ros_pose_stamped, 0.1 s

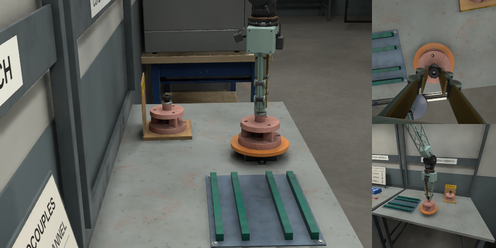R 715 -442 174, 0 0 -100, -27 -96 0, 32. Base. Camera 943 1118 683, 0 -94 -35, -100 0 -2
pose: {position: {x: 0.7146, y: -0.4419, z: 0.1745}, orientation: {x: 0.991, y: -0.136, z: -0.001, w: 0.001}}
gripper: {position: 0.0319}
base: {forward: 0.0000, left: 0.0000, turn_left: 0.000}

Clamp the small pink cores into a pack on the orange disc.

pose: {position: {x: 0.7146, y: -0.4419, z: 0.1735}, orientation: {x: 0.990, y: -0.139, z: 0.002, w: 0.003}}
gripper: {position: 0.0420}
